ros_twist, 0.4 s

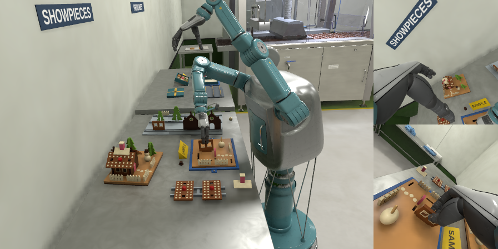R 437 32 72, -1 17 -99, 26 95 16, 3, tips 15 37 124, 21 55 126, 4 56 125. L 496 9 525, 6 0 -100, -100 0 -6, 96, tips 15 12 123, 21 -106 124, 4 -106 125. Base. Camera 747 1290 711, -16 -91 -39, -98 20 -6

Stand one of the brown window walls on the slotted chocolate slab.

right_twist: {linear: {x: -0.002, y: 0.014, z: -0.008}, angular: {x: -0.23, y: -0.03, z: 0.00}}
right_gripper: {position: 0.000}
right_thumb: {thumb_x: 0.000, thumb_y: 0.000, thumb_z: 0.000}
right_index: {index_x: 0.000, index_y: 0.000, index_z: 0.000}
right_middle: {middle_x: 0.000, middle_y: 0.000, middle_z: 0.000}
left_twist: {linear: {x: 0.000, y: 0.000, z: 0.000}, angular: {x: 0.00, y: 0.00, z: 0.00}}
left_gripper: {position: 0.096}
left_thumb: {thumb_x: 0.000, thumb_y: 0.000, thumb_z: 0.000}
left_index: {index_x: 0.000, index_y: 0.000, index_z: 0.000}
left_middle: {middle_x: 0.000, middle_y: 0.000, middle_z: 0.000}
cmd_vel: {linear: {x: 0.000, y: 0.000}, angular: {z: 0.000}}
